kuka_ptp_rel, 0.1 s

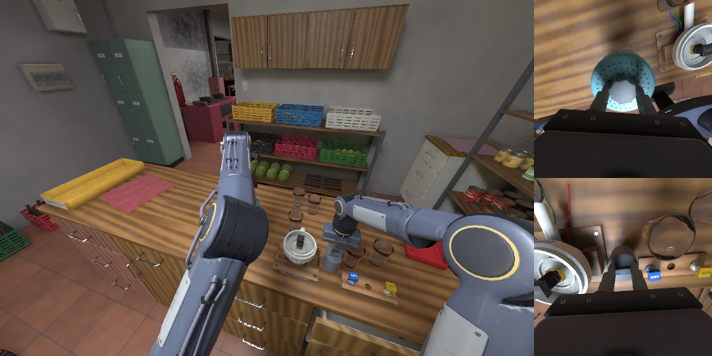R joints -16 30 -9 94 -18 60 28, 485 -178 92, 0 0 -100, -18 -98 0, 26. L joints -45 53 -77 58 33 95 133, 554 167 240, 0 -1 -100, -54 -84 1, 46. Torso joints 510. Base. Camera 62 11 665, 83 11 -54, 13 -99 0

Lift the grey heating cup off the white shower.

R: GRIP(0.0)
L: GRIP(36.4)
